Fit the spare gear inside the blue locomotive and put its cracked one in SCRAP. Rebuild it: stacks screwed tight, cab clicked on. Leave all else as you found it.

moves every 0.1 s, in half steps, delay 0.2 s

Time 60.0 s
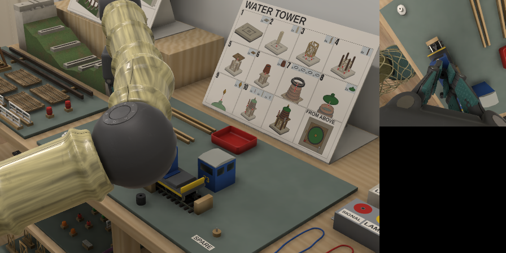C527 R468648558500600500600500494014e484601439

R480492482502596499500e490464482
R475496478500598500500e489462481
R471504476500598500500e490464478
R467512474500598500500e490466478
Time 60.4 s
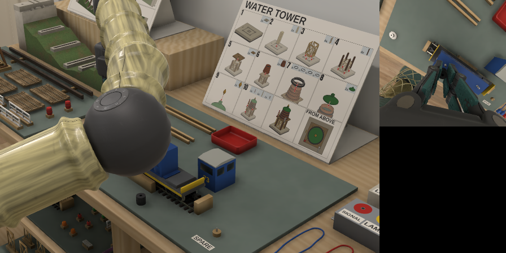C527 R465645556501600500582500442014e482595437

R466526472500598500500e490468478
R469536473500598500500e492472481
R470550475500598500500e493476486
R474568479500598500500e494484492
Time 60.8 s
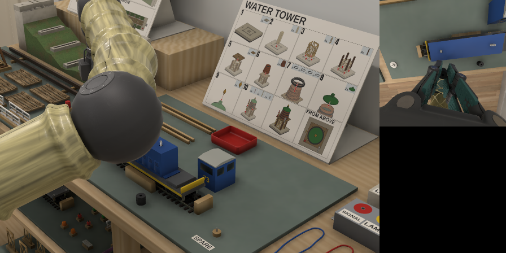C527 R458648550501600500522500402014e480587432

R479578483500596500500e494490499
R486582488500586500500e498498504
R493578493500568500500e500504510
R498556497500540500500e503508508
